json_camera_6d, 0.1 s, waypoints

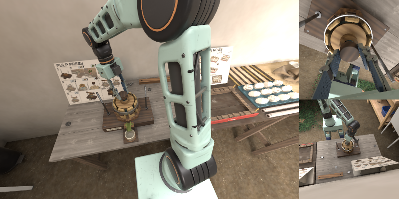R -151 -36 590, 17 71 68, 56 -64 52, 46. Base. Camera 669, 0 -63 -78
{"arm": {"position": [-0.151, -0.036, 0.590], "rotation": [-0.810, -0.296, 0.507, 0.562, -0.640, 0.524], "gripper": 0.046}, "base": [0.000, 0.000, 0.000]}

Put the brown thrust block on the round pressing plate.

{"arm": {"position": [-0.151, -0.030, 0.596], "rotation": [-0.811, -0.289, 0.508, 0.558, -0.643, 0.525], "gripper": 0.036}, "base": [0.001, 0.000, 0.000]}
